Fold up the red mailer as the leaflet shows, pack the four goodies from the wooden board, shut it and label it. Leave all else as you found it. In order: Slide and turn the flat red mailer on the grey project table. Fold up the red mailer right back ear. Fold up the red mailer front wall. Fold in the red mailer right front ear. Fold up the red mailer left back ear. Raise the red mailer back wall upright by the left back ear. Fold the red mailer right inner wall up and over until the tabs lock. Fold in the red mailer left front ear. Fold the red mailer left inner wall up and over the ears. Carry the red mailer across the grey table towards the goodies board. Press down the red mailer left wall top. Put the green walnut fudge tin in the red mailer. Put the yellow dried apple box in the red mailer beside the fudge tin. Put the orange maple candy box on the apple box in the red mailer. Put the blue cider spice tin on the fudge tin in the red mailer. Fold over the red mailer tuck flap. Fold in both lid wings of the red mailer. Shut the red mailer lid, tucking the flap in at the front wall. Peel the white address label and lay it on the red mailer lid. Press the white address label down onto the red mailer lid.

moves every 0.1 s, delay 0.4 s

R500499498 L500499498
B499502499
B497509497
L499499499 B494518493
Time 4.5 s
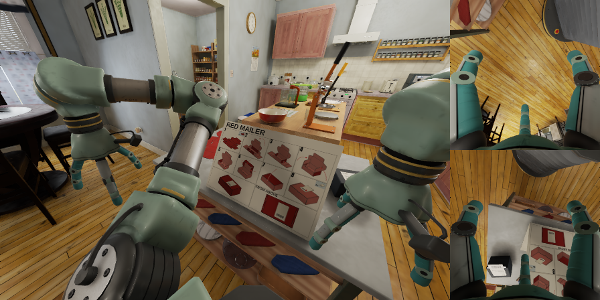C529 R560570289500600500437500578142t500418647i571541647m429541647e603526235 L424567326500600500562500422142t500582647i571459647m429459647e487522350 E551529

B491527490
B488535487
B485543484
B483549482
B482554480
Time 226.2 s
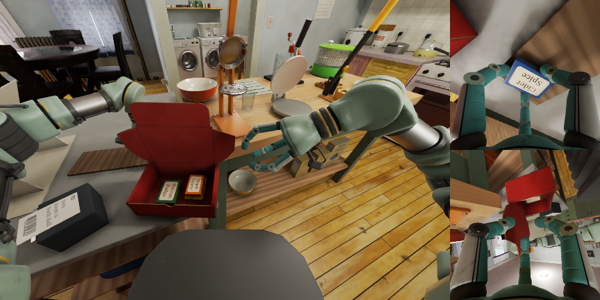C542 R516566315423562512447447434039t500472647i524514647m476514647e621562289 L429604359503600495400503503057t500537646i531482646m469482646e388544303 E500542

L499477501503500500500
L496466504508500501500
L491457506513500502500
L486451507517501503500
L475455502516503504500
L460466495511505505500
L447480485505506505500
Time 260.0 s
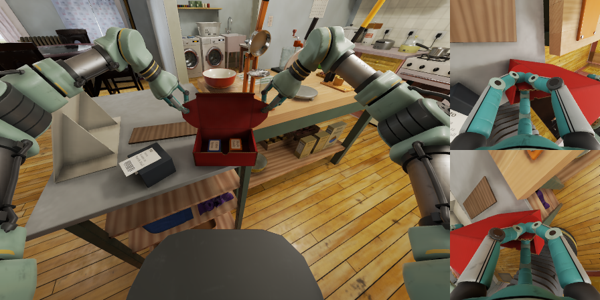C542 R537567379457586528554549432000t500496646i506503646m492506646e598543307 L463567380543586528554451568000t500506646i506498646m492494646e397532306 E500542

R492499490489519508500 L508499490490482492500
R491499490489519509500 L509499491490482491500
R490499490491518510500 L509499491491482490500
R490500491493518512500 L510499491493481488500
R490500491494518513500 L511499491494481487500
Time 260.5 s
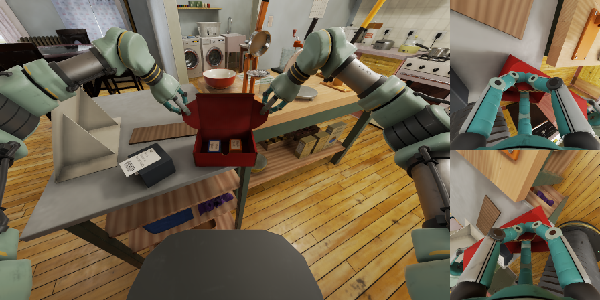C542 R536567376461586532526544414000t500496646i506503646m493507646e600545306 L464567376540586532526456586000t500506645i506498646m493494645e395533305 E500542

R490500491494518513500 L511500491495481487500
R489501492495518513500 L511500492496482487500m531518472
R488501492497519513500i469483471 L511501492497482487500
R488502492499519513500m533479470 L512501492499482486500m532519471
R487503492502518513500m534479469 L513502492502482486500
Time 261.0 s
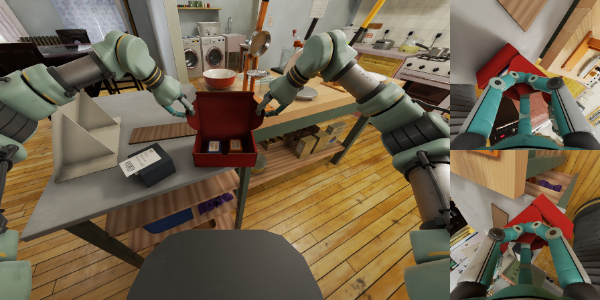C542 R533568373456583535493535407000t500496646i506503646m492506646e602550306 L467568373544583534493465594000t500506645i506498646m491495646e392536304 E500542

R487505490504517513500 L513504490505483487500e492514496
R488508487507516512500 L512507487507484489500e490513494
R490513482512513510500 L510513482512487491500m534519469
R491519478516509507500 L509518477516491493500
R493524476516504505500m535478467 L507523475517496495500
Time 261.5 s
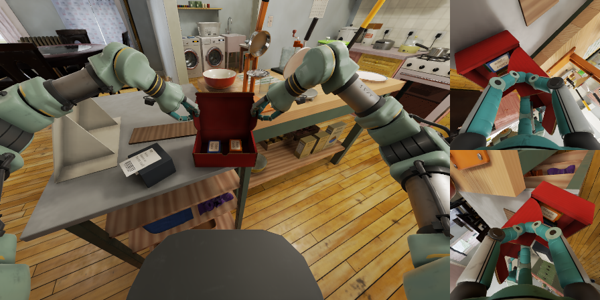C542 R529568370454575547460529413000t500496646i506503646m490507648e605559304 L471568370547575547460471587000t500506645i506499646m489494647e388541302 E500542

R495526477514499503500 L505525476515502496500
R498528480512493500500 L502528480512507499500
R501528484509489496500 L500527483509511504500
R503522489506487491500 L498521489505512510500
R503515494503488488500 L498514493503512512500t500476484
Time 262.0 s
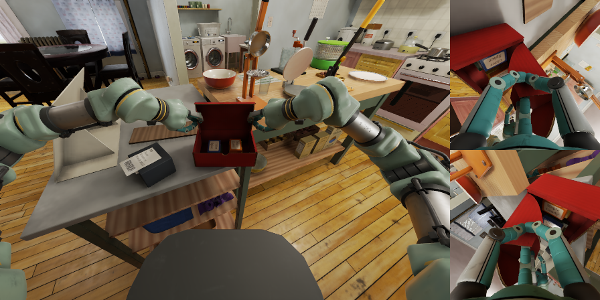C542 R526573363456558569442540429000t500496645i506503646m490508648e611572298 L473573363544558569442460571000t500506644i506499645m489493648e381550298 E500542

R501508497501492491500 L499507497501508509500
hold
hold
hold
Rt500523483i471484473m533479470 Lt500479486i471515475m531519473
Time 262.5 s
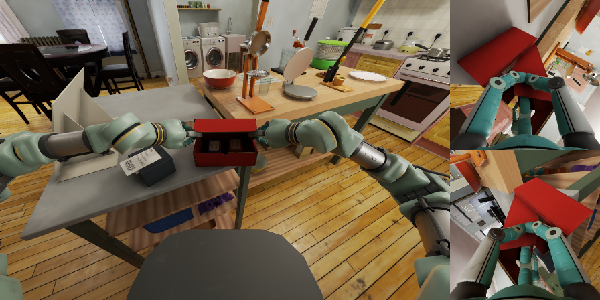C542 R528582357453554570456554428000t500496645i506503646m490508648e616577291 L472582358548554569456446572000t500506644i506499645m489493648e377554294 E500542

Rt500506493i486492487m518487483 Lt500483490i475512481m527516479
Rt500482500i513508499m492503496 Lt500485492i478511484m523514482
Rt500470502i526516502m476512499 Lt500487493i481509486m521513484
Rt500466503i529518503m473515500 Lt500488494i483508488m519512486
Ri521514502m480511501 Lt500489494i484507489m518511487
R501499499t500491500i510506500m492505500 Lt500490495i484507490m518510488
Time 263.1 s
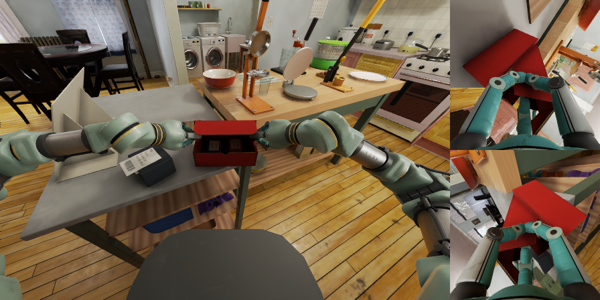C542 R528582357453555569458555428004t500492643i508502643m489507646e616577291 L472582357548554569458445573001t500506645i506499646m489493648e377553294 E500542

Rm499501500 Li485507491m517510489
Ri505504501
R501500499 Lt500490495i486506491m516509489
Ri505505501
R502499499i503503501 Lt500491495
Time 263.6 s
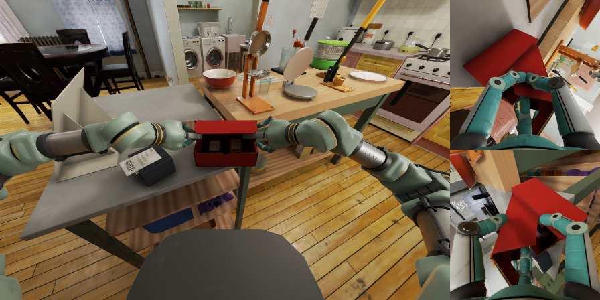C542 R528583357452555568459554427064t500459646i533518646m464521646e616577291 L472582357549555568459445573001t500507645i506498646m489494648e377553294 E500542

Ri499500500 Lm516509490
Li486506492
R501499499i498499500
R501499498i499499500
R502500497
R502500494
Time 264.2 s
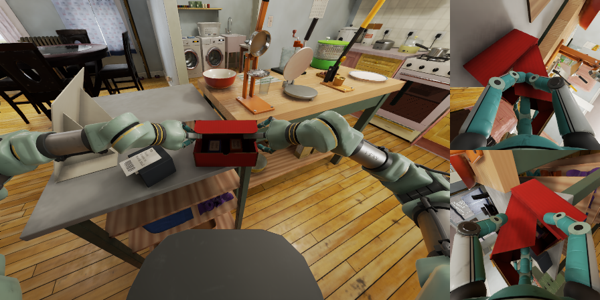C542 R528583357452555568459554427067t500459646i536522647m464521646e616577291 L472582357549555568459445573001t500507645i506498646m488494648e377553293 E500542

R503500491
R503500486
R503501481 Lt500491496
R504501475
R508500472
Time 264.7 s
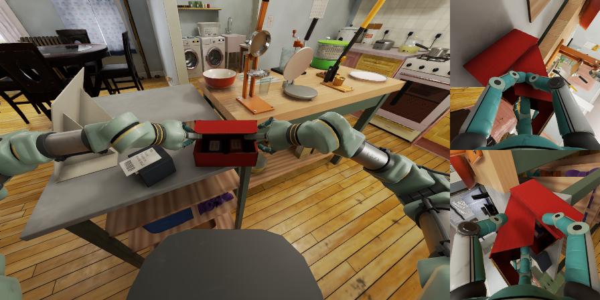C542 R529583355452555568459554427066t500459646i536521647m464521646e617577290 L472582357549555568459445573002t500507645i506498646m488494648e377553293 E500542

R519494474
R530488478500500499500 L501502499
R539481483499499498500 L501503497
R538476487497499496500 L501504496500500501500
R524470494493498491500 L501505495
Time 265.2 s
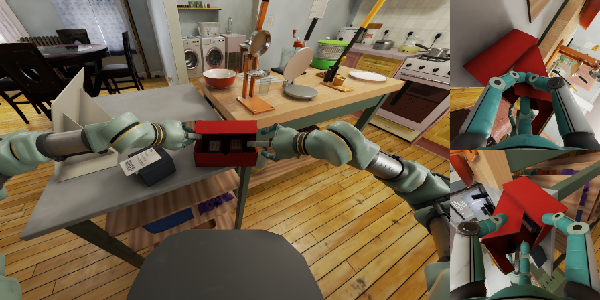C542 R532583345452555568459554427066t500459646i536521647m464521646e622576285 L472582357549555568459445573002t500507645i506498646m488494648e377553293 E500542

R507466499489497486500 L500505495501500501500
R493464503487496482500 L500504496
R487464504486496481500
R485465504487496481500 L499502499499500500500m516508490
R483466504487496481500
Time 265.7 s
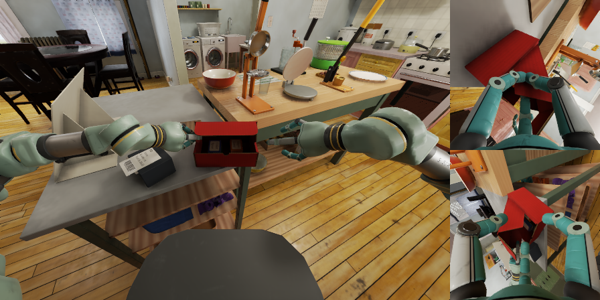C542 R544573341456564563465553422066t500459646i536521647m464521646e628564279 L472583356548554569459444572002t500507646i506499646m488494648e377554294 E500542

R478468505487496481500
R470472506488496482500
R458479508489497484500
R448486509491497487500
R441492509492498489500
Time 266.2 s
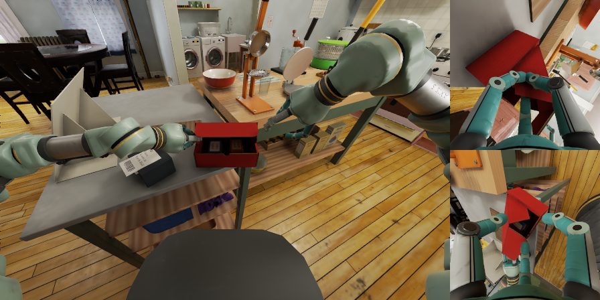C542 R538559343475586545485542411066t500459646i536521647m464521646e612540297 L472583356548554569459444572002t500507646i506499646m488494648e377555293 E500542

R440495508494498490500
R441496508494498491500
R447498507495498492500
R459503505496499494500
R474510502
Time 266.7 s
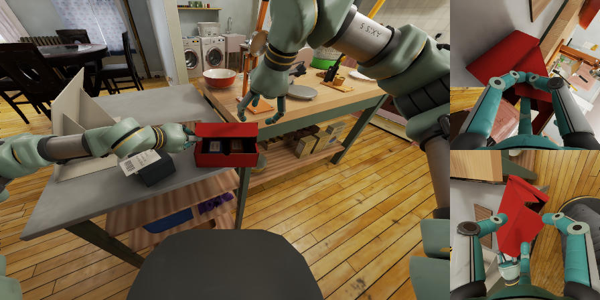C542 R517554347492595530496530405066t500459646i536521647m464521646e584522309 L472583355548554569459444572002t500507646i506499646m488494648e377555293 E500542

R488516500
R496519498500500500500
R500519497
R501516497
R501510498
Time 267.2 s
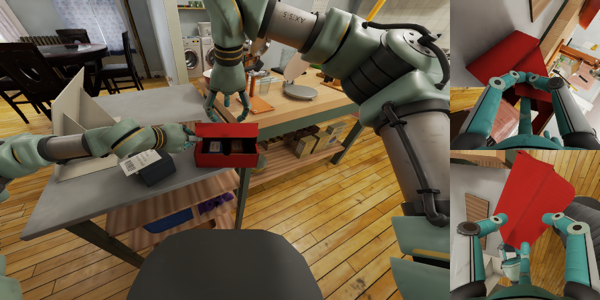C542 R500556349500597524500524403066t500459646i536521647m464521646e564518313 L473583355548554569459444572002t500507646i506499646m488494648e378554293 E500542

hold
hold
hold
hold
hold
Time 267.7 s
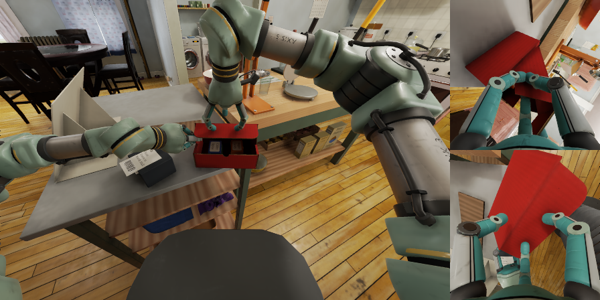C542 R500563349500597524500524403066t500459646i536521647m464521646e565522314 L472583355548554569459444572002t500507646i506499646m488494648e377554293 E500542

R502499499
R503498500
hold
hold
hold
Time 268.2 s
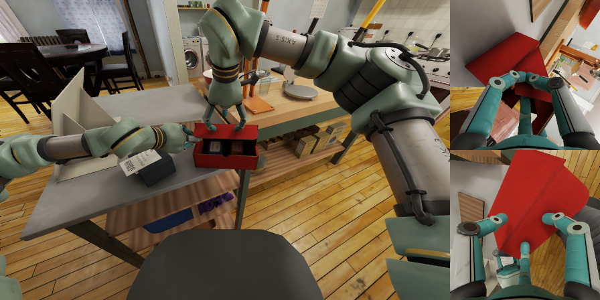C542 R500563349500597524500524403066t500459646i536521647m464521646e565522314 L472583355548554569459444572001t500507646i507499646m489494647e377554293 E500542

hold
Lt500497497i492502495m510505493
L500501499t500514501i509492500m494496498
Lt500525501i525483501m479487499
Lt500528501i527482501m476485500
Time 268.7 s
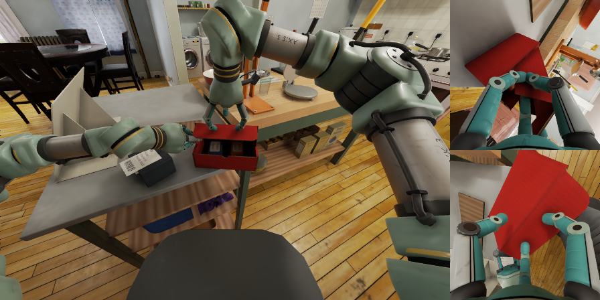C542 R500563349500597524500524403066t500459646i536521647m464521646e565522314 L472583355548554569459444572001t500507646i507499646m489494647e377554293 E500542

L500499499t500521500i522487501
Li512492500m491495500
hold
hold
Li500500501
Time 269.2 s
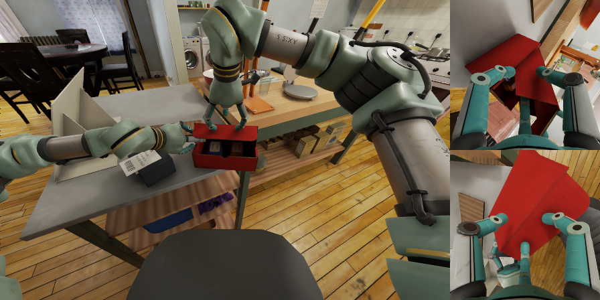C542 R500563349500597524500524403066t500459646i536520647m464521646e565522314 L472584355548554569459445572056t500536647i530484646m468481646e377555293 E500542

Li499500500
L500499499
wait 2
L500498499
L500498498
hold
L500499496
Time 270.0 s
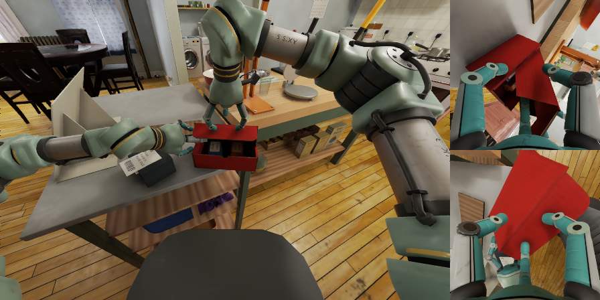C542 R500563349500597524500524403066t500459646i536520647m464521646e565522314 L472584355548554569459445572066t500541647i535479647m465480646e377555293 E500542

Ri500500499 L499500494e498498498
L499501490
L499500485
L499500479
L498500473
Ri500501501 L493495472
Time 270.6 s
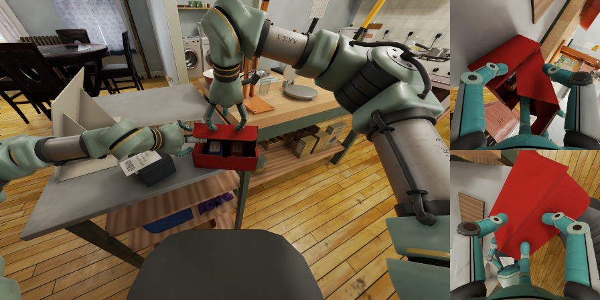C542 R500563349500597524500524403066t500459646i535520646m464521646e565522314 L471584354548554569459445572066t500541647i535479647m465480646e376554292 E500542

L485488474
L475478479
L468471483e474483461
L466472500497501502500
L470479521494503503500
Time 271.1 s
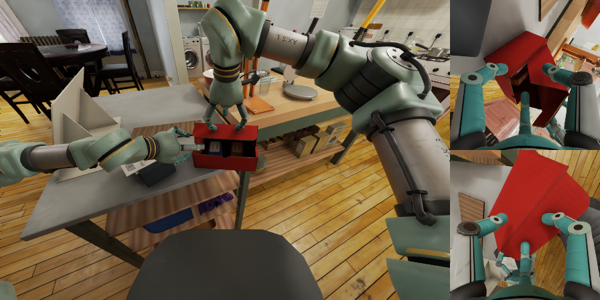C542 R500563349500597524500524403066t500459646i535520646m464521646e565522314 L469584344548554569459445572066t500541647i535479647m465480646e372554286 E500542

L476489543491505505500
L482496557489506506500
L485500563488506507500
L487502564488506507500
Ri501499500 L494504563488506507500e538486546
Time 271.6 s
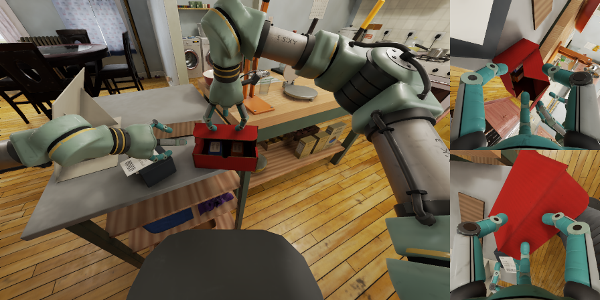C542 R500563349500597524500524403066t500459646i535521647m464521646e566523315 L455575345548559566462447575066t500541647i535479646m465480646e365548276 E500542

L503507563487507507500
L519511557488506507500
L535515549489506507500
L546519541490505507500
L551520537491504507500
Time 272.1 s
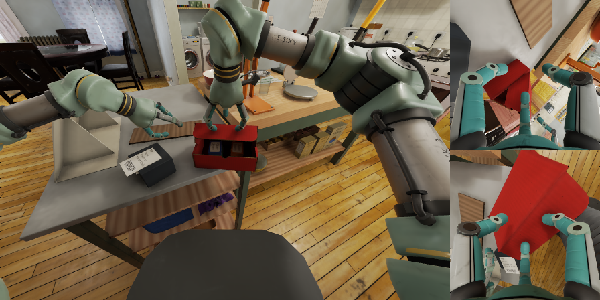C542 R500563349500597524500524403066t500459646i535521647m464521646e566522314 L450576372547574548475459588066t500541647i535479646m465480646e379542293 E500542

Ri501500501 L551520531492503506500
L549517525494503504500
L545515515496502503500
Ri502500500 L542513507
L540511500
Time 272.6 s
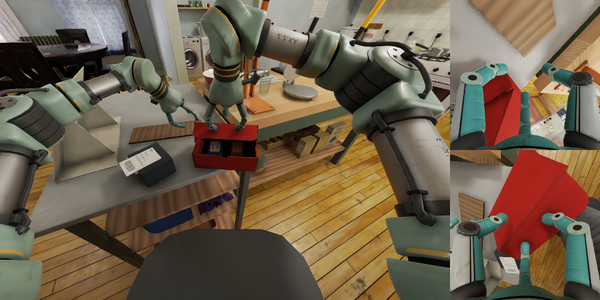C542 R500563349500597524500524403066t500459646i535521646m464521646e565522314 L466584392542586530486473595066t500541647i535479646m465480646e411540314 E500542

L539510497500500500500
L535509496500500500500
L531508496
L521505496
hold
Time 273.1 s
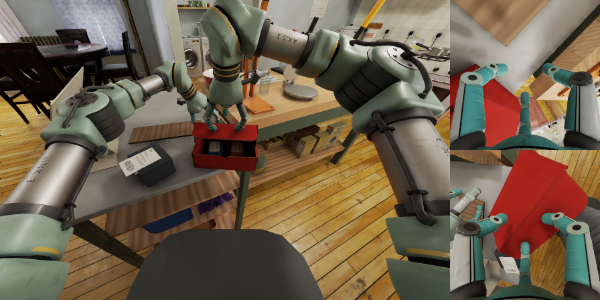C542 R500563348500597524500524403066t500459646i536520647m464521646e565522314 L486591398540589524490478597066t500541647i535479646m465480646e431543320 E500542

hold
hold
hold
Ri500501500
hold
